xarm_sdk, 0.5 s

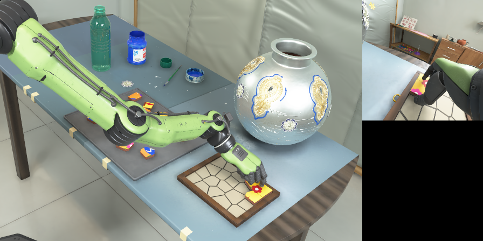R 364 -730 36, 21 -26 -94, -36 -92 18, 33, tips 15 14 125, 15 79 125, 6 44 70, -10 41 62. Base. Camera -655 -826 932, 77 26 -58, 36 -93 8
arm.set_servo_cartesian([364.2, -730.5, 36.0, 169.3, -16.5, -18.2])
arm.set_gripper_position(292)
arm.move_thumb(14.9, 13.6, 124.7)
arm.move_index(14.5, 78.8, 125.3)
arm.move_middle(6.5, 44.4, 70.0)
arm.move_ring(-9.8, 41.0, 61.6)
base.move(0.0, 0.0, 0.0)

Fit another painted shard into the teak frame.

arm.set_servo_cartesian([366.0, -724.9, 45.6, 168.4, -16.4, -18.0])
arm.set_gripper_position(290)
arm.move_thumb(15.5, 14.0, 124.7)
arm.move_index(14.5, 78.7, 125.4)
arm.move_middle(6.5, 43.8, 73.7)
arm.move_ring(-9.8, 40.4, 65.2)
